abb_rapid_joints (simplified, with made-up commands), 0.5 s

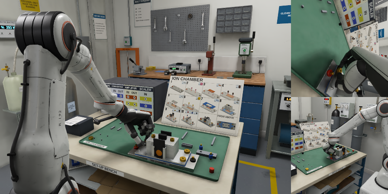R joints -17 11 120 -78 47 45, 601 3 29, -6 -54 -84, 100 -3 -5, 7, tips 20 46 155, 26 85 153, 9 64 89, -15 61 79, -31 60 72. Torso joints 439. Base. Camera -169 -343 491, 88 40 -27, 40 -91 -3
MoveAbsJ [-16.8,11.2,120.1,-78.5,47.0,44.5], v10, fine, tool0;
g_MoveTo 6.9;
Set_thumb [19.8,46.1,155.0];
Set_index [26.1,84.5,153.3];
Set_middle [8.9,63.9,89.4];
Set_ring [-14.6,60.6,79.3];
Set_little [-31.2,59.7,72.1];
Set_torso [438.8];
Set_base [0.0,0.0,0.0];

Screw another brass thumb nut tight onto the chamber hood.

MoveAbsJ [-17.0,11.8,119.2,-77.8,48.8,44.4], v10, fine, tool0;
g_MoveTo 0.0;
Set_thumb [23.4,63.0,147.1];
Set_index [27.6,74.0,149.6];
Set_middle [8.9,64.0,89.3];
Set_ring [-14.2,60.4,79.7];
Set_little [-30.5,59.6,72.1];
